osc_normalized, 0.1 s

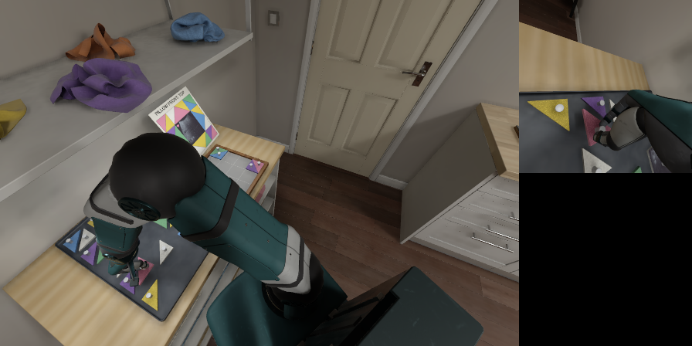R 383 329 71, 4 -32 -95, 39 88 -28, 2, tips 15 35 125, 16 60 126, 7 44 71. Base. Camera 4 130 769, 54 -37 -76, -56 -83 0

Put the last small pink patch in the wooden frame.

[0.050, -0.155, 0.015, -0.107, 0.018, 0.153, 1.00, 0.000, 0.000, 0.000, 0.000, 0.000, 0.000, 0.000, 0.000, 0.000, 0.000, 0.000, 0.000]
